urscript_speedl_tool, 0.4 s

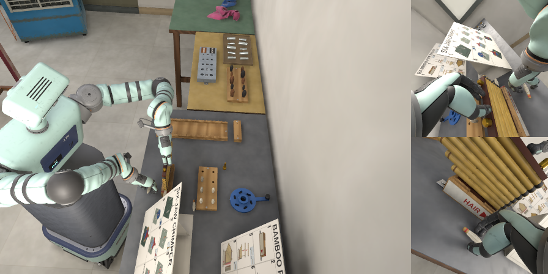R -193 1051 546, 1 100 3, 97 0 -24, 24, tips 13 21 104, 18 57 105, 4 58 105. L -115 890 591, -2 100 6, -31 -6 95, 20, tips 13 -23 105, 17 -55 105, 4 -56 105. Base. Camera 1063, 4 78 62, 100 -5 0

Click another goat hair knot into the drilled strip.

speedl(in_tool([0.000, 0.000, 0.000, 0.00, 0.00, 0.00]), a=5) # right
rq_move(207) # right
set_thumb([0.000, 0.011, 0.000]) # right
set_index([0.000, -0.013, 0.000]) # right
set_middle([0.000, -0.011, -0.001]) # right
speedl(in_tool([0.000, 0.001, 0.001, 0.00, 0.00, 0.00]), a=5) # left
rq_move(176) # left
set_thumb([0.000, 0.000, 0.000]) # left
set_index([0.000, 0.000, 0.000]) # left
set_middle([0.000, 0.000, 0.000]) # left
set_base([0.000, 0.000, 0.000])
